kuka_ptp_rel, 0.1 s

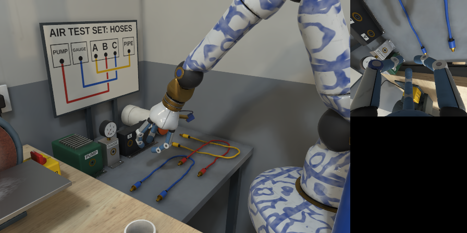R joints -60 19 -25 122 34 14 -143, 449 304 131, 37 30 -88, -83 53 -18, 28, tips 0 -22 147, 19 11 147, -19 11 147. Torso joints 522. Base. Camera -235 620 506, 80 -48 -36, -51 -86 1

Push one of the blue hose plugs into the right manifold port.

PTP_REL {A1 0.05, A2 0.13, A3 0.04, A4 -0.13, A5 0.04, A6 0.05, A7 -0.01}
GRIP(28.7)
SET_base({forward 10.2, left 4.2, turn_left 0.02})
